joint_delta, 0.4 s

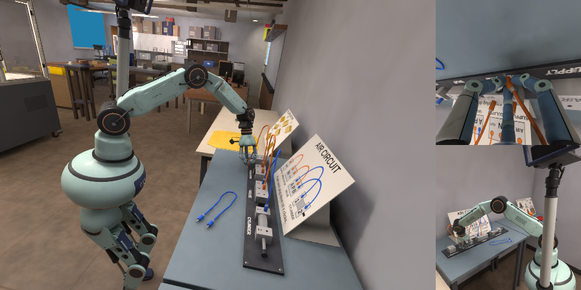R joints -21 48 75 -31 55 10, 595 129 54, 14 -35 -93, 88 48 -5, 11, tips 0 -12 146, 13 7 146, -11 6 146. Torso joints 291. Base. Camera 351 -835 572, 7 91 -41, 99 -3 10

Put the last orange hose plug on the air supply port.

R495470522502455566489t500505497i491496495m509496495
